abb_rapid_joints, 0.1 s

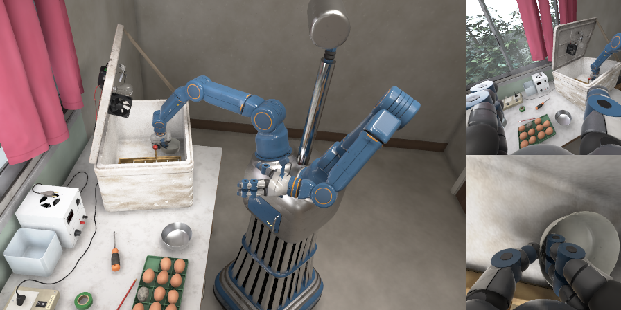R joints 69 64 1 63 140 -30 -18, 216 -722 67, -12 -23 -97, -95 32 4, 0, tips 0 -13 116, 15 9 120, -15 9 120. L joints 12 0 -4 138 82 64 -61, 385 93 574, 44 -89 -10, -89 -42 -15, 115, tips 0 72 116, 15 -71 117, -15 -71 117. Torso joints 265. Camera 1001 629 1357, -53 -54 -65, -75 65 7
T_ROB_R: MoveAbsJ [69.4,63.5,1.4,62.9,139.5,-30.2,-18.2], vmax, fine, tool0;
T_ROB_R: g_MoveTo 0.0;
T_ROB_R: Set_thumb [0.0,-13.5,116.2];
T_ROB_R: Set_index [15.0,9.1,120.1];
T_ROB_R: Set_middle [-14.9,9.1,120.1];
T_ROB_L: MoveAbsJ [11.6,-0.3,-3.8,137.7,82.3,64.0,-61.2], vmax, fine, tool0;
T_ROB_L: g_MoveTo 114.6;
T_ROB_L: Set_thumb [0.0,72.0,115.6];
T_ROB_L: Set_index [15.2,-70.7,117.3];
T_ROB_L: Set_middle [-15.2,-70.7,117.3];
Set_torso [264.9];

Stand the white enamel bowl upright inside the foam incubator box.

T_ROB_R: MoveAbsJ [69.5,64.7,1.3,62.1,139.3,-29.6,-17.9], vmax, fine, tool0;
T_ROB_R: Set_thumb [0.0,-5.5,111.2];
T_ROB_R: Set_index [20.0,5.1,118.1];
T_ROB_R: Set_middle [-17.9,-1.9,114.1];
